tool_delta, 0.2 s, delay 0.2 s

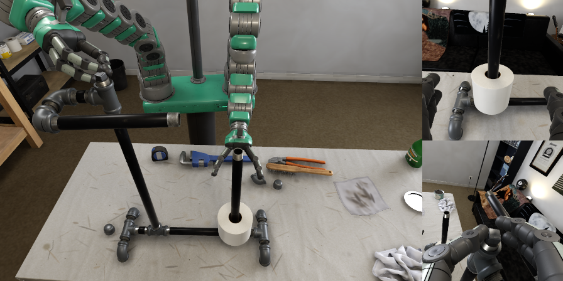R -223 259 467, 75 34 -57, -44 -39 -81, 12, tips 0 -13 146, 12 12 146, -12 20 146. L 60 702 568, -9 38 -92, -100 0 10, 126, tips 0 75 146, 12 -74 147, -12 -74 147. Camera 925, -3 70 72, 100 4 0

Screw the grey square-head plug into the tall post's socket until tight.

R502499501481491507488t500522488i500485492m500482494 L500500500500500500500t500500500i500501500m500500500
